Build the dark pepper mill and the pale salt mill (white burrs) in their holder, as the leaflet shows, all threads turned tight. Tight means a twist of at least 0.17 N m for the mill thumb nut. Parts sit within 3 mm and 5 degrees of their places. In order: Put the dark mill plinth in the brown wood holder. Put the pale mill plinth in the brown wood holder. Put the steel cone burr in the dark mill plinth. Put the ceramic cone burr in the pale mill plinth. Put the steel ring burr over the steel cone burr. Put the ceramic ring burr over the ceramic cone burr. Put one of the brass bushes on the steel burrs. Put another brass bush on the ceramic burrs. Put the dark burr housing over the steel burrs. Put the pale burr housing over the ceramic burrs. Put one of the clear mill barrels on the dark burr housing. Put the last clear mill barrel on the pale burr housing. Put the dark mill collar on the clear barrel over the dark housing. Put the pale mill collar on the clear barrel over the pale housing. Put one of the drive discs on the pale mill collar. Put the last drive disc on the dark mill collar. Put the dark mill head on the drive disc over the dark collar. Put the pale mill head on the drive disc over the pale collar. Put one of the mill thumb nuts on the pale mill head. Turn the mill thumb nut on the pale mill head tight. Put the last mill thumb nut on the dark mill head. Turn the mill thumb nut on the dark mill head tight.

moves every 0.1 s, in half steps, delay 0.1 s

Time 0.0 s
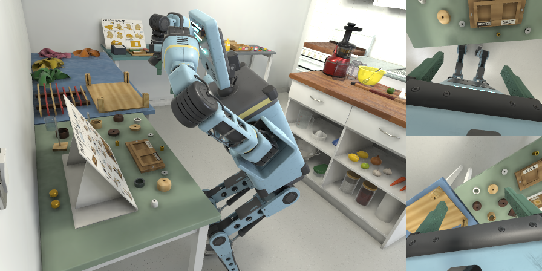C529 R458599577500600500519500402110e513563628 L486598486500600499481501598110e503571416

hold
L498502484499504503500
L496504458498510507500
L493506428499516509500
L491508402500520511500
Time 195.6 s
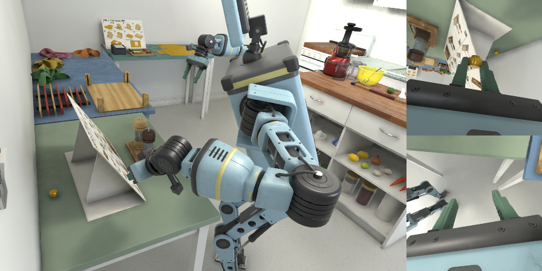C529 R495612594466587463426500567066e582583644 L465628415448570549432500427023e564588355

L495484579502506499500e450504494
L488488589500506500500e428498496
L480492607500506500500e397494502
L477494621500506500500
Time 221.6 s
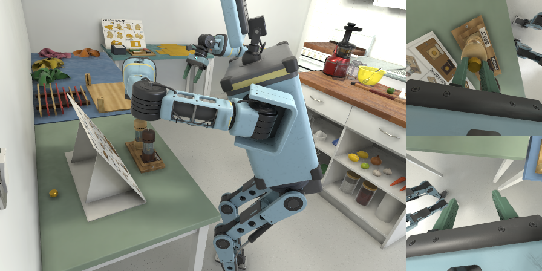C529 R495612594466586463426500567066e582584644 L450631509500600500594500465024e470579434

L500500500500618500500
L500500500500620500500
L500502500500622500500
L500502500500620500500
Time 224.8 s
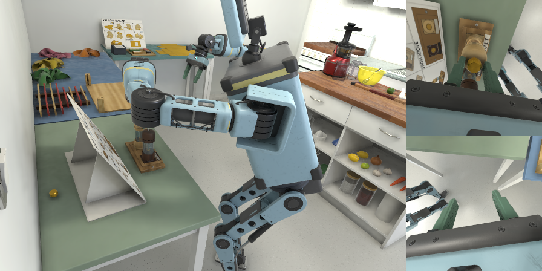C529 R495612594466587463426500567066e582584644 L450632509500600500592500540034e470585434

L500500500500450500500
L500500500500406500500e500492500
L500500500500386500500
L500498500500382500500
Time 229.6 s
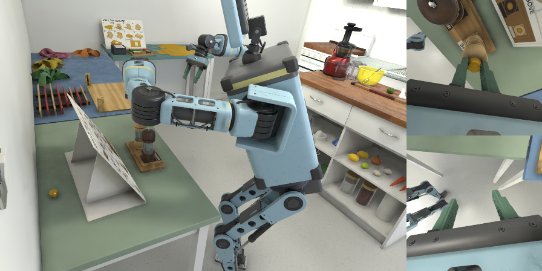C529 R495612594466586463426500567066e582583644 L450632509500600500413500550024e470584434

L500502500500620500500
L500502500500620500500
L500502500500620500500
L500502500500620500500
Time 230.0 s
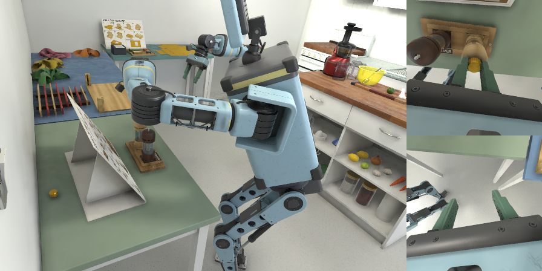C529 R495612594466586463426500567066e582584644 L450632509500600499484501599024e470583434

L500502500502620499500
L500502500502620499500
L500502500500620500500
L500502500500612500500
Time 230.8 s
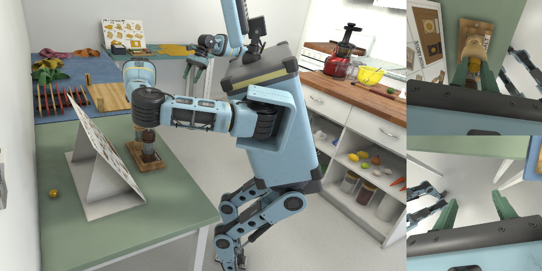C529 R495612594466586463426500567066e582584644 L450632509500600500592500540024e470584434

L500502500500498500510
hold
hold
hold
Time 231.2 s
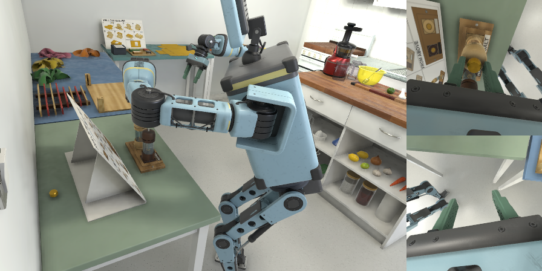C529 R495612594466587463426500567066e582584644 L450632509500600500591500541034e470585434

L500500500500492500500
L500500500500454500500
L500500500500414500500e501492497
L500498500500394500500
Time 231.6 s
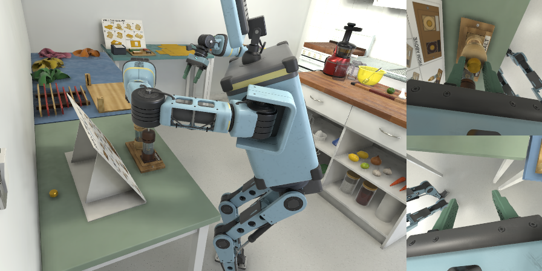C529 R495612594466586463426500567066e582583644 L450632509500600500580500560034e470584434

L500498500500388500500
L500502500500388500500
L500500500500390500500
L500500500500390500500
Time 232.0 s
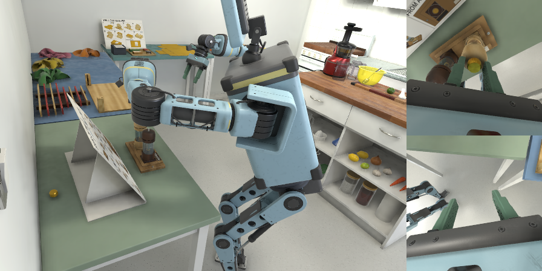C529 R495612594466587463426500567066e582583644 L450632509500600500511500599034e470584434

L500500500502388499500
L500500500500388500500
L500500500500388500500
L501500502500388500500e500490500
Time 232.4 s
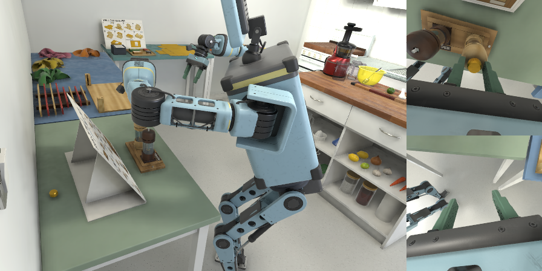C529 R495612594466587463426500567066e582583644 L450632509500600500434500575034e470584434

L500500500500388500500
L500498500500388500500
L500498500500390500500
L500500500500390500500
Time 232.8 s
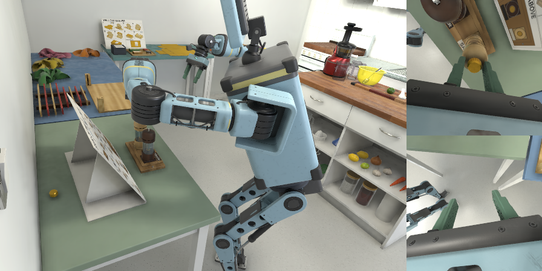C529 R495612594466586463426500567066e582584644 L450632509500600500400500502034e470582434

L500500500500390500500
L500500500500388500500
L500500500500388500500
L500500500500388500500
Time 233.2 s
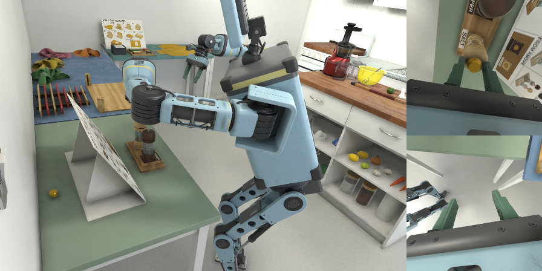C529 R495612594466586463426500567066e582584644 L450632509500600500430500429034e470582434

L500500500500390500500
L500500500500390500500e501492497
L500500500500388500500
L500500500500388500500
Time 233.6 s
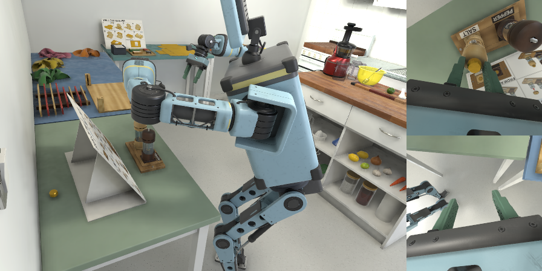C529 R495612594466586463426500567066e582584644 L450632509500600500505500400034e470581434

L500500500500396500466
L500500500500434500500
L500500500500476500500
hold
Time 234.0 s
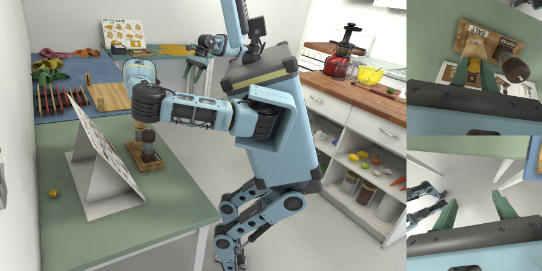C529 R495612594466587463426500567066e582584644 L450632509500600500561500420024e470581434

L500500500500508500500
L500500500500544500500
L500500500500582500500
L500500500500600500500
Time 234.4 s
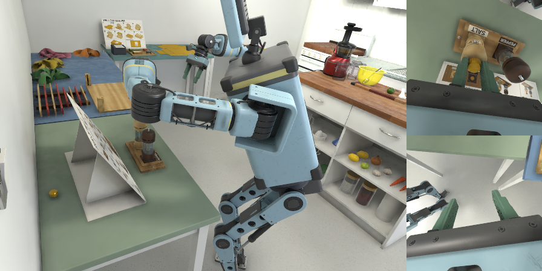C529 R495612594466587463426500567066e582584644 L450632509500600500542500409024e470581434

L500500500500604500500
L500500500500604500500e500498500
L500500500500606500500
L500502500500606500500
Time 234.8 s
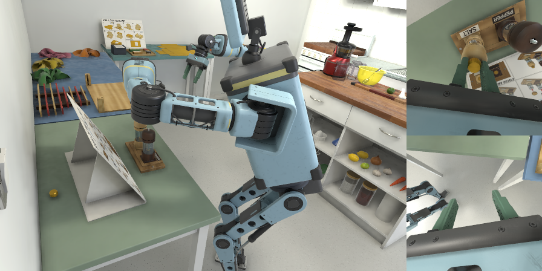C529 R495612594466587463426500567066e582584644 L450632509500600500467500406024e470582434

L500502500500604500500
L500502500500604500500
L500502500500604500500
L500502500500596500500
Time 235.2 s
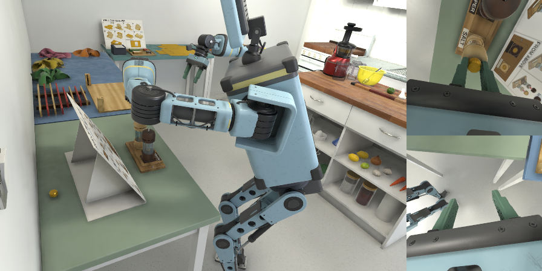C529 R495612594466586463426500567066e582584644 L450632509500600500410500455024e470583434

L500502500500586500500
L500502500501582502500
L500502500501576502500
L500502500500548500500
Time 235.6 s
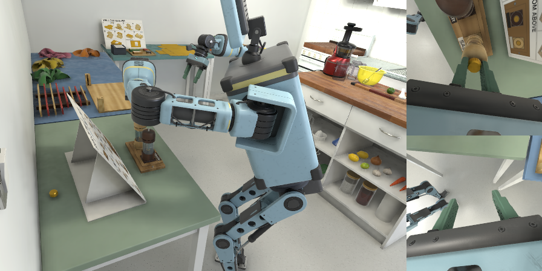C529 R495612594466586463426500567066e582584644 L450632509500600500402500518024e470583434

hold
L502502499500504500500
hold
hold
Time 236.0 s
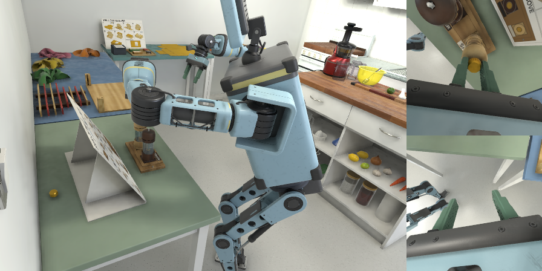C529 R495612594466586463426500567066e582584644 L450632509500600500405500531024e470584434

L500502500500530500500e500494504
L500502500500560500500
L502502499500572500500
L502502499500574500500
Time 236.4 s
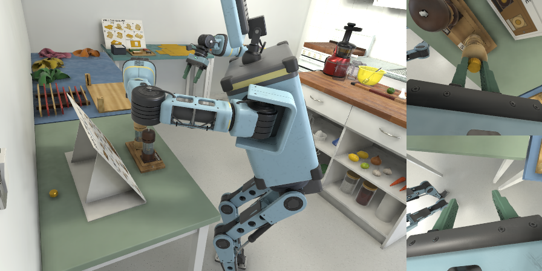C529 R495612594466587463426500567066e582583644 L450632509500600500417499556024e470583434

L500500500500572500500
L500500500500572500500
L500500500498574501500
L500500500498574501500
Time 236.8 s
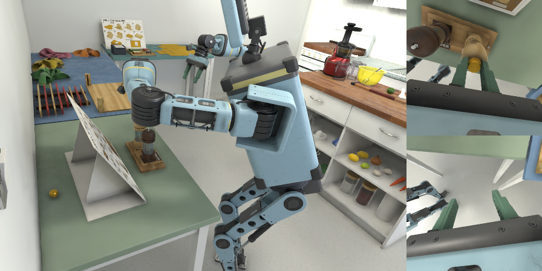C529 R495612594466587463426500567066e582584644 L450632509500600500457500590024e470584434

L500500500500574500500
L500500500500574500500
L500500500500574500500
L500500500500568500500
